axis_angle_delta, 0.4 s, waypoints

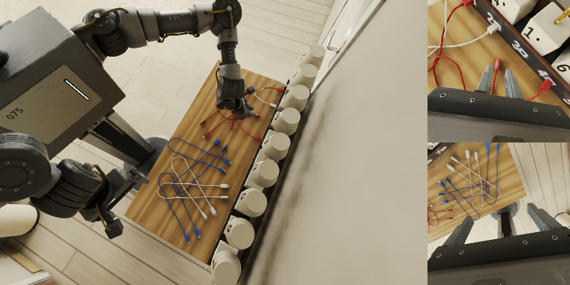R 455 -31 1210, 0 0 -100, 0 -100 0, 110. L 475 544 913, 39 51 -77, 79 -61 0, 25. Camera 668 110 1728, -26 23 -94, 74 67 -4

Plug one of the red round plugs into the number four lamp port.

right position: 0.0 0.0 0.0
left position: 1.5 2.0 -3.5; rotation: -0.43 -0.30 -0.85 0.8
